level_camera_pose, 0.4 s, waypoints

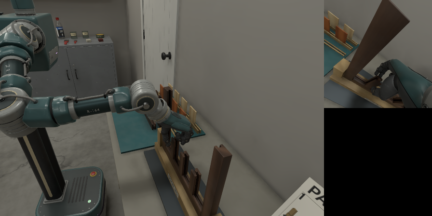R 51 421 498, 1 100 2, 94 -1 33, 33, tips 14 23 124, 24 71 126, 6 71 125, -10 41 66, -22 40 59. Base. Camera 571, 1 51 86, 100 -1 0
R513605375501600502594499533033t500500500i500500500m500500500r500500500l500500500 B500500500

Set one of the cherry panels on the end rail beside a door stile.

R514596376501600501594499533033i500501500
